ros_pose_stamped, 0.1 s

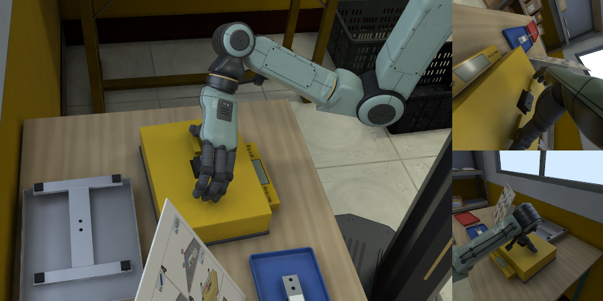R 444 265 81, 36 25 -90, -54 84 2, 115, tips 19 -37 130, 27 150 131, 5 151 132, -17 151 128. Base. Camera 207 970 951, 17 -65 -74, -94 -33 8
pose: {position: {x: 0.4436, y: 0.2648, z: 0.0814}, orientation: {x: -0.273, y: 0.935, z: 0.071, w: 0.214}}
gripper: {position: 0.1152}
thumb: {thumb_x: 0.0192, thumb_y: -0.0374, thumb_z: 0.1302}
index: {index_x: 0.0271, index_y: 0.1499, index_z: 0.1314}
middle: {middle_x: 0.0054, middle_y: 0.1506, middle_z: 0.1324}
ring: {ring_x: -0.0166, ring_y: 0.1509, ring_z: 0.1277}
base: {forward: 0.0000, left: 0.0000, turn_left: 0.000}

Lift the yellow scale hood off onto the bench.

pose: {position: {x: 0.4435, y: 0.2650, z: 0.0815}, orientation: {x: -0.273, y: 0.935, z: 0.071, w: 0.214}}
thumb: {thumb_x: 0.0192, thumb_y: -0.0374, thumb_z: 0.1322}
index: {index_x: 0.0271, index_y: 0.1479, index_z: 0.1334}
middle: {middle_x: 0.0054, middle_y: 0.1476, middle_z: 0.1344}
ring: {ring_x: -0.0166, ring_y: 0.1489, ring_z: 0.1297}
